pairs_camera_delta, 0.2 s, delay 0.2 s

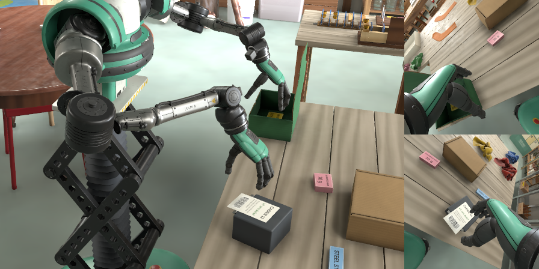R 106 101 1364, -24 83 50, 94 32 -8, 67, tips 15 6 125, 21 88 126, 4 88 125, -12 88 122, -28 90 109. L 202 -106 1749, -23 82 52, -95 -31 8, 96, tips 15 12 123, 21 -102 125, 4 -106 126, -13 -107 122, -28 -104 103. Base. Camera 1710, 3 -88 -48

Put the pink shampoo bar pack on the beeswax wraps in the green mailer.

R: position x=+0 y=-1 z=+1 rotation rx=-0.2 ry=+0.0 rz=+0.0 thumb thumb_x=+0 thumb_y=+0 thumb_z=+0 index index_x=+0 index_y=+1 index_z=+0 middle middle_x=+0 middle_y=+0 middle_z=+0 ring ring_x=+0 ring_y=+0 ring_z=+0 | L: position x=+0 y=-1 z=+2 rotation rx=-0.1 ry=+0.0 rz=+0.0 thumb thumb_x=+0 thumb_y=+0 thumb_z=+0 index index_x=+0 index_y=-4 index_z=-2 middle middle_x=+0 middle_y=+0 middle_z=+0 ring ring_x=+1 ring_y=-1 ring_z=+0 little little_x=+0 little_y=-1 little_z=+0 | base forward=+5 left=-48 turn_left=+0.0
